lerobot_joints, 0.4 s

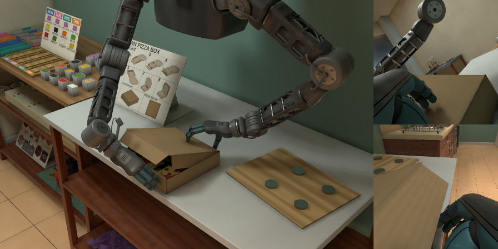R joints 27 0 -52 56 71 -71 -45, 345 106 908, -54 3 -84, 9 100 -3, 88, tips 15 -5 124, 21 98 126, 4 98 125, -13 99 121. L joints -20 65 -72 113 52 33 -36, 100 125 934, 25 -47 -85, -52 67 -52, 89, tips 17 6 125, 21 -99 125, 4 -98 125, -14 -98 121. Torso joints 593. Base. Camera 1133 1084 1793, -62 -62 -49, -71 71 0
{"right_j1.pos": 27.1, "right_j2.pos": -0.2, "right_j3.pos": -52.5, "right_j4.pos": 56.1, "right_j5.pos": 70.7, "right_j6.pos": -71.2, "right_j7.pos": -45.1, "right_grip.pos": 92, "right_thumb_x.pos": 14.7, "right_thumb_y.pos": -4.9, "right_thumb_z.pos": 123.9, "right_index_x.pos": 20.6, "right_index_y.pos": 98.1, "right_index_z.pos": 125.6, "right_middle_x.pos": 3.9, "right_middle_y.pos": 98.0, "right_middle_z.pos": 125.3, "right_ring_x.pos": -12.6, "right_ring_y.pos": 99.0, "right_ring_z.pos": 121.4, "left_j1.pos": -19.6, "left_j2.pos": 64.5, "left_j3.pos": -72.1, "left_j4.pos": 112.6, "left_j5.pos": 52.2, "left_j6.pos": 32.6, "left_j7.pos": -36.1, "left_grip.pos": 93, "left_thumb_x.pos": 16.5, "left_thumb_y.pos": 6.0, "left_thumb_z.pos": 124.5, "left_index_x.pos": 20.7, "left_index_y.pos": -98.5, "left_index_z.pos": 125.5, "left_middle_x.pos": 3.8, "left_middle_y.pos": -98.0, "left_middle_z.pos": 125.1, "left_ring_x.pos": -13.8, "left_ring_y.pos": -98.2, "left_ring_z.pos": 121.4, "t1.pos": 593.0, "forward.pos": 0.0, "left.pos": 0.0, "turn_left.pos": 0.0}

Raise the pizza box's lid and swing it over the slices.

{"right_j1.pos": 26.1, "right_j2.pos": 4.1, "right_j3.pos": -53.6, "right_j4.pos": 67.2, "right_j5.pos": 65.6, "right_j6.pos": -68.6, "right_j7.pos": -40.4, "right_grip.pos": 90, "right_thumb_x.pos": 18.8, "right_thumb_y.pos": -3.8, "right_thumb_z.pos": 125.0, "right_index_x.pos": 21.1, "right_index_y.pos": 98.1, "right_index_z.pos": 125.3, "right_middle_x.pos": 4.0, "right_middle_y.pos": 97.9, "right_middle_z.pos": 125.2, "right_ring_x.pos": -12.7, "right_ring_y.pos": 98.6, "right_ring_z.pos": 121.3, "left_j1.pos": -19.5, "left_j2.pos": 64.4, "left_j3.pos": -72.2, "left_j4.pos": 112.3, "left_j5.pos": 51.7, "left_j6.pos": 32.5, "left_j7.pos": -36.3, "left_grip.pos": 89, "left_thumb_x.pos": 11.1, "left_thumb_y.pos": 2.1, "left_thumb_z.pos": 124.8, "left_index_x.pos": 20.8, "left_index_y.pos": -98.3, "left_index_z.pos": 125.5, "left_middle_x.pos": 3.8, "left_middle_y.pos": -98.2, "left_middle_z.pos": 125.1, "left_ring_x.pos": -13.6, "left_ring_y.pos": -97.7, "left_ring_z.pos": 121.8, "t1.pos": 592.9, "forward.pos": 0.0, "left.pos": 0.0, "turn_left.pos": 0.0}
